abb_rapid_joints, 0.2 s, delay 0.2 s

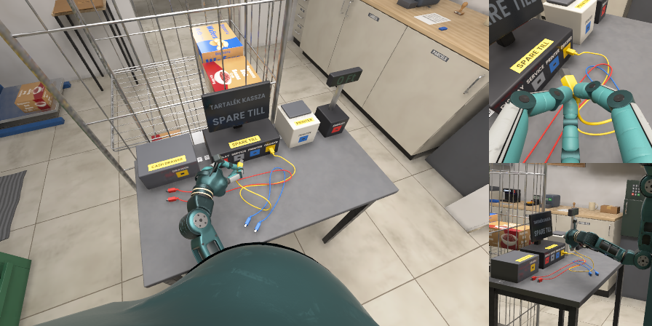R joints -43 -7 118 117 44 6, 489 121 166, 79 -42 -44, -60 -65 -47, 5, tips 0 -7 150, 11 7 153, -10 6 153. Torso joints 680. Base. Head 11 54. Camera 101 14 765, 57 11 -81, 19 -98 0
MoveAbsJ [-43.4,-6.5,118.0,117.5,44.2,5.6], vmax, fine, tool0;
g_MoveTo 4.6;
Set_thumb [0.0,-6.6,150.4];
Set_index [11.4,6.6,152.7];
Set_middle [-10.5,6.0,152.5];
Set_torso [679.7];
Set_base [0.0,0.0,0.0];
Set_head [11.1,54.4];

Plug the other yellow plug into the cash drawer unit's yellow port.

MoveAbsJ [-57.2,-2.8,105.6,113.0,46.4,2.6], vmax, fine, tool0;
g_MoveTo 0.0;
Set_thumb [0.0,-5.5,149.9];
Set_index [3.3,1.5,148.5];
Set_middle [-2.4,2.0,148.4];
Set_head [11.0,54.4];
